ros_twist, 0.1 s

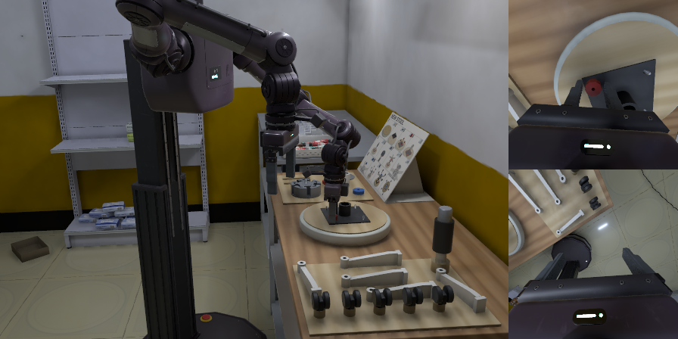R 442 -321 337, 0 0 -100, 0 -100 0, 110. L 453 133 66, 0 0 -100, -11 99 0, 40. Base. Camera 798 -1302 693, -38 88 -30, 92 39 -3

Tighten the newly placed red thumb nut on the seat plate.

right_twist: {linear: {x: 0.000, y: 0.000, z: 0.000}, angular: {x: 0.00, y: 0.00, z: 0.00}}
right_gripper: {position: 0.110}
left_twist: {linear: {x: 0.000, y: 0.000, z: 0.000}, angular: {x: 0.00, y: 0.00, z: 0.00}}
left_gripper: {position: 0.000}
cmd_vel: {linear: {x: 0.000, y: 0.000}, angular: {z: 0.00}}
